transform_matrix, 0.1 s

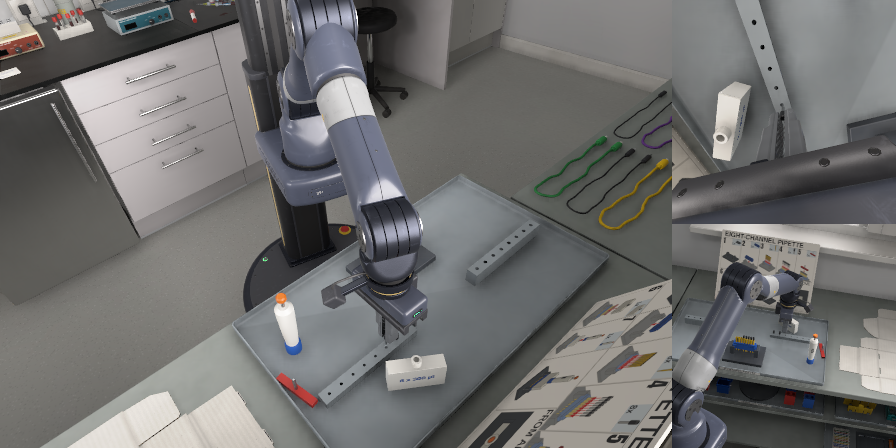R 633 -96 57, 0 0 -100, -97 -26 0, 6. Base. Camera 990 -292 669, -69 25 -68, 41 91 -8
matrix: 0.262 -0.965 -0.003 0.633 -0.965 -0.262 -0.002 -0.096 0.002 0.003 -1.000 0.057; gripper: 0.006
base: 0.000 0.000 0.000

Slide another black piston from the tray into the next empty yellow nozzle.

matrix: 0.262 -0.965 -0.003 0.619 -0.965 -0.262 -0.002 -0.085 0.001 0.004 -1.000 0.088; gripper: 0.000
